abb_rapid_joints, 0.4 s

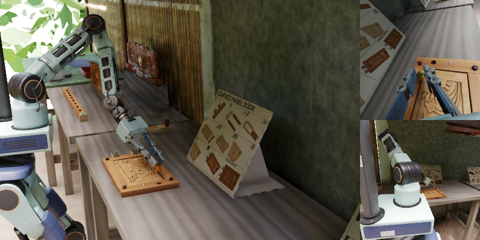R joints -32 55 -51 135 20 -27 -134, 461 -280 79, 42 -70 -58, -85 -52 0, 23. Torso joints 366. Base. Camera 235 -1980 686, 18 95 -26, 98 -20 -5
MoveAbsJ [-31.8,55.1,-50.9,135.2,19.7,-26.7,-134.1], vmax, fine, tool0;
g_MoveTo 22.7;
Set_torso [365.7];
Set_base [0.0,0.0,0.0];

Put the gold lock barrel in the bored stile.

MoveAbsJ [-23.6,58.7,-51.2,128.5,20.2,-21.7,-132.8], vmax, fine, tool0;
g_MoveTo 13.0;
Set_base [-0.1,-0.1,0.0];
